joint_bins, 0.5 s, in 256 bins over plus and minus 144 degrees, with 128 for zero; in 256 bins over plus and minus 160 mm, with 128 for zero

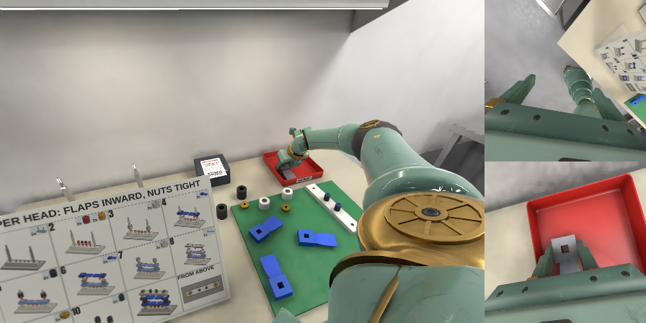R joints 69 74 -99 49 -82 35 -8, 455 -728 27, 44 -24 -86, -49 -87 -1, 43. L joints 145 52 -118 98 164 -123 84, 424 305 402, 0 0 -100, 0 -100 0, 110. Torso joints 392. Base. Head -49 35. Camera 105 -64 566, 54 -61 -58, -75 -66 0

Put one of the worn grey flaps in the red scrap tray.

128 128 128 129 127 128 129 124 128 128 128 128 128 128 128 255 128 128 128 128 128 128
